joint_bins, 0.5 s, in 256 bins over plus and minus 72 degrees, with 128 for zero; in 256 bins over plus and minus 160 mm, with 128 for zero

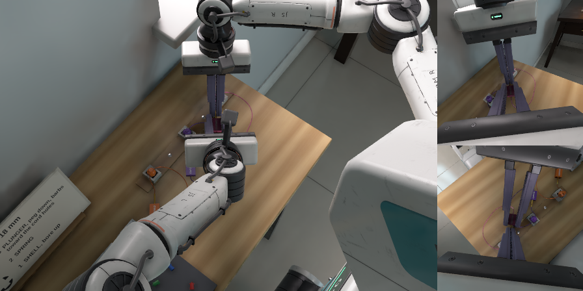R joints 99 39 -105 72 -66 86 -102, 522 -234 35, -17 19 -97, 74 67 0, 2. L joints 110 -7 -123 94 43 -33 -87, 498 -208 44, 51 -56 -65, -74 -67 0, 19. Torso joints 257. Base. Camera 220 162 907, 25 -35 -90, -78 -63 2

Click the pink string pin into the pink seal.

128 127 128 128 128 128 128 31 128 129 128 130 127 127 129 19 128 128 128 128
